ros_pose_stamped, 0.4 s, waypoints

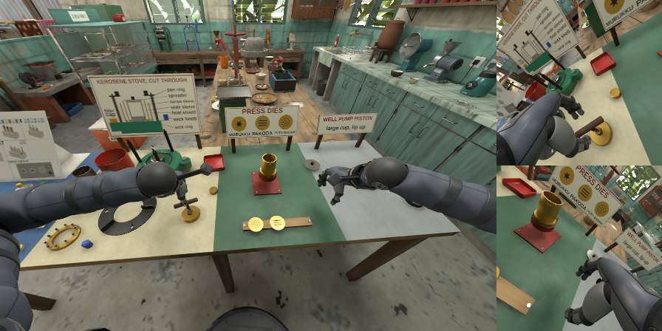R 511 -243 112, 0 0 -100, 98 20 0, 64, tips 15 7 124, 24 86 125, 6 86 125, -10 40 66, -21 39 59. L 451 244 120, 0 0 -100, -89 -46 0, 39, tips 15 -20 124, 24 -74 125, 6 -74 125, -10 -41 66, -21 -39 60. Base. Camera 133 6 568, 73 5 -68, 7 -100 0
right_pose: {position: {x: 0.5105, y: -0.2429, z: 0.1119}, orientation: {x: -0.634, y: -0.773, z: 0.000, w: 0.002}}
right_gripper: {position: 0.0639}
right_thumb: {thumb_x: 0.0148, thumb_y: 0.0074, thumb_z: 0.1243}
right_index: {index_x: 0.0238, index_y: 0.0863, index_z: 0.1254}
right_middle: {middle_x: 0.0063, middle_y: 0.0863, middle_z: 0.1254}
right_ring: {ring_x: -0.0100, ring_y: 0.0403, ring_z: 0.0658}
right_little: {little_x: -0.0214, little_y: 0.0388, little_z: 0.0593}
left_pose: {position: {x: 0.4507, y: 0.2439, z: 0.1199}, orientation: {x: 0.856, y: -0.518, z: -0.001, w: 0.000}}
left_gripper: {position: 0.0392}
left_thumb: {thumb_x: 0.0150, thumb_y: -0.0198, thumb_z: 0.1238}
left_index: {index_x: 0.0241, index_y: -0.0738, index_z: 0.1247}
left_middle: {middle_x: 0.0061, middle_y: -0.0741, middle_z: 0.1251}
left_ring: {ring_x: -0.0096, ring_y: -0.0408, ring_z: 0.0659}
left_little: {little_x: -0.0211, little_y: -0.0395, little_z: 0.0597}
base: {forward: 0.0000, left: 0.0000, turn_left: 0.000}

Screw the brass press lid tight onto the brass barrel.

right_pose: {position: {x: 0.5105, y: -0.2427, z: 0.1121}, orientation: {x: -0.634, y: -0.773, z: 0.000, w: 0.002}}
right_gripper: {position: 0.0640}
right_thumb: {thumb_x: 0.0147, thumb_y: 0.0074, thumb_z: 0.1243}
right_index: {index_x: 0.0239, index_y: 0.0862, index_z: 0.1254}
right_ring: {ring_x: -0.0100, ring_y: 0.0404, ring_z: 0.0659}
right_little: {little_x: -0.0208, little_y: 0.0390, little_z: 0.0592}
left_pose: {position: {x: 0.4533, y: 0.2454, z: 0.0962}, orientation: {x: 0.853, y: -0.522, z: -0.001, w: 0.000}}
left_gripper: {position: 0.0312}
left_thumb: {thumb_x: 0.0150, thumb_y: -0.0238, thumb_z: 0.1238}
left_index: {index_x: 0.0241, index_y: -0.0696, index_z: 0.1247}
left_middle: {middle_x: 0.0060, middle_y: -0.0674, middle_z: 0.1251}
left_ring: {ring_x: -0.0096, ring_y: -0.0408, ring_z: 0.0652}
left_little: {little_x: -0.0209, little_y: -0.0395, little_z: 0.0599}
